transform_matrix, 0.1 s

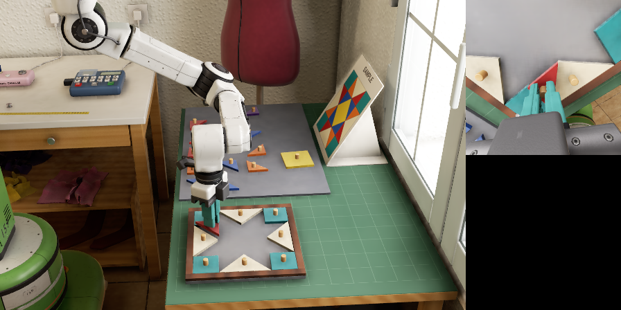R 632 -305 785, 0 0 -100, -52 -85 0, 11. Base. Camera 653 -1467 1652, 3 86 -51, 100 -5 -3
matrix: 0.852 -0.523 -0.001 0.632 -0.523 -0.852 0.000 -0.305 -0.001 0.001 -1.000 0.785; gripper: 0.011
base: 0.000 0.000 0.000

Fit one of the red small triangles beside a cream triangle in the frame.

matrix: 0.852 -0.524 0.000 0.631 -0.524 -0.852 -0.001 -0.305 0.000 0.001 -1.000 0.774; gripper: 0.000
